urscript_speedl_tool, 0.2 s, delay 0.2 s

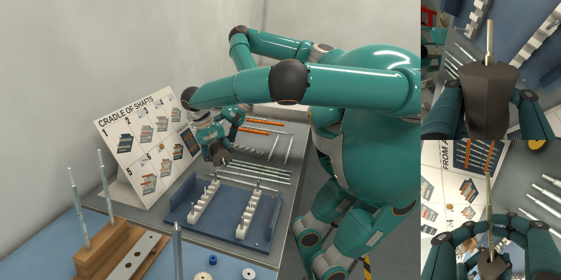R 16 429 891, -60 79 -12, 79 61 10, 2, tips 0 -11 129, 12 9 130, -12 9 130. L 45 455 780, 39 92 6, -91 40 -13, 0, tips 0 1 137, 12 -4 141, -12 -3 141. Base. Camera 554, 0 43 90, 100 -1 0

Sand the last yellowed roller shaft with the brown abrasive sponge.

speedl(in_tool([0.000, 0.000, 0.000, 0.00, 0.00, 0.00]), a=5) # right
rq_move(255) # right
set_thumb([0.000, 0.000, 0.000]) # right
set_index([0.000, 0.000, 0.000]) # right
set_middle([0.000, 0.000, 0.000]) # right
speedl(in_tool([0.000, 0.003, 0.004, 0.00, 0.00, 0.00]), a=5) # left
rq_move(255) # left
set_thumb([0.000, 0.027, 0.024]) # left
set_index([0.000, -0.023, 0.015]) # left
set_middle([0.000, -0.020, 0.015]) # left
set_base([0.000, 0.000, 0.00])
